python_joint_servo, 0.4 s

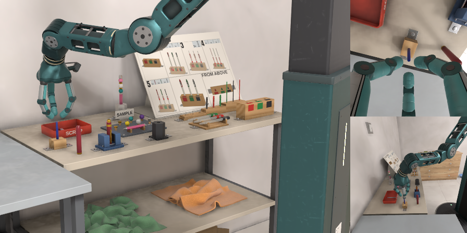R joints -12 39 57 -30 -68 -130, 633 66 105, 0 0 -100, -84 55 0, 21, tips 0 -19 152, 16 9 152, -16 9 152. Torso joints 714. Base. Camera -514 1266 504, 51 -82 -24, -85 -53 0
arm.servo_j([-0.210, 0.679, 0.992, -0.517, -1.191, -2.274])
arm.gripper.move(0.021)
arm.move_thumb(0.000, -0.019, 0.152)
arm.move_index(0.016, 0.009, 0.152)
arm.move_middle(-0.016, 0.009, 0.152)
torso.move(0.714)
base.move(0.000, 0.000, 0.000)

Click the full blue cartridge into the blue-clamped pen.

arm.servo_j([-0.208, 0.700, 0.799, -0.560, -1.043, -2.178])
arm.move_index(0.016, 0.010, 0.152)
arm.move_middle(-0.016, 0.010, 0.152)
